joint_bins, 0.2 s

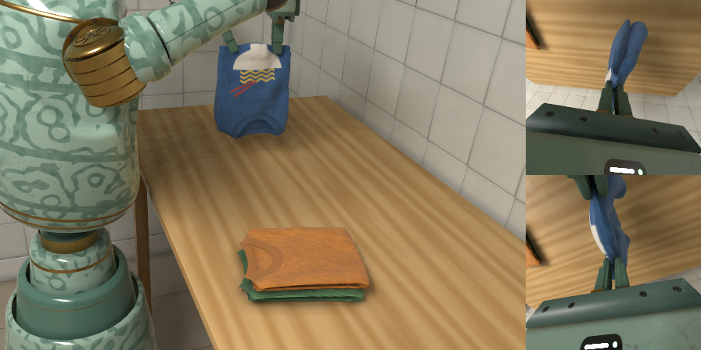R joints 122 -8 -98 61 -101 110 -139, 503 85 288, 2 1 -100, 16 99 1, 7. L joints 116 41 -80 137 121 -107 116, 401 105 291, 43 -16 -89, 26 96 -5, 6. Torso joints 286. Base. Camera -13 -1089 632, 35 81 -47, 93 -36 7

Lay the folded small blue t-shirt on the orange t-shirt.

129 135 130 142 127 128 149 16 123 132 135 130 130 131 110 15 128 128 128 128
